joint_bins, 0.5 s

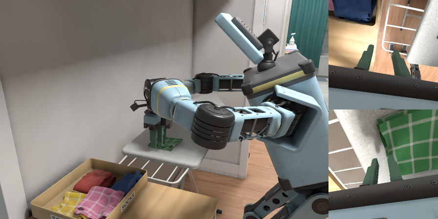R joints 114 -5 -93 64 -88 83 -106, 529 94 919, -1 7 -100, -10 -99 -7, 22. L joints 132 58 -96 108 100 -94 40, 478 306 1028, 1 -1 -100, -15 -99 1, 41. Torso joints 418. Base. Camera 179 1155 1466, 29 -90 -33, -95 -30 -1

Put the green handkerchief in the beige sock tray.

133 127 131 127 131 133 128 50 128 128 128 128 128 128 128 96 128 128 128 128
